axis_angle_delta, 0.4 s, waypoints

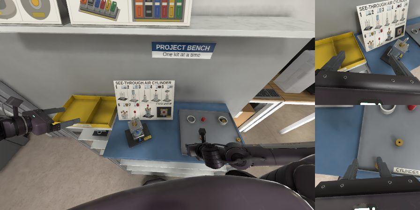R 301 -246 99, 50 -3 -87, -7 -100 0, 46. L 476 330 309, 61 -54 -57, -67 -75 0, 110. Base. Camera 129 -15 704, 64 -12 -76, -19 -98 0

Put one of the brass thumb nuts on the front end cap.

right position: -3.7 -3.4 -1.3; rotation: -0.04 0.10 -0.99 0.5
left position: 0.0 0.0 0.0
base: 0.0 0.0 0.0
